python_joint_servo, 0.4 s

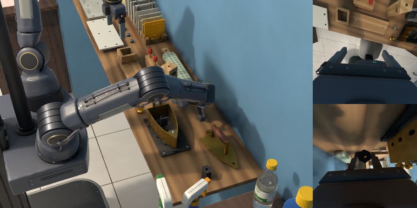R joints 7 62 9 68 23 61 67, 572 -43 866, -12 74 -66, -99 -16 0, 37. L joints -21 9 -6 97 -19 80 25, 401 200 1103, 0 0 -100, 11 -99 0, 110. Torso joints 508. Base. Camera -12 -1250 2018, 28 70 -66, 93 -38 -1
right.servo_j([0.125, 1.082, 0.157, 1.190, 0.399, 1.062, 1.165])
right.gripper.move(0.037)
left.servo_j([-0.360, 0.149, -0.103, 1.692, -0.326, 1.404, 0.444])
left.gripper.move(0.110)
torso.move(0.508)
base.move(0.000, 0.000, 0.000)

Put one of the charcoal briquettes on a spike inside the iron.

right.servo_j([-0.205, 0.981, -0.168, 1.220, 0.084, 1.004, 1.475])
right.gripper.move(0.027)
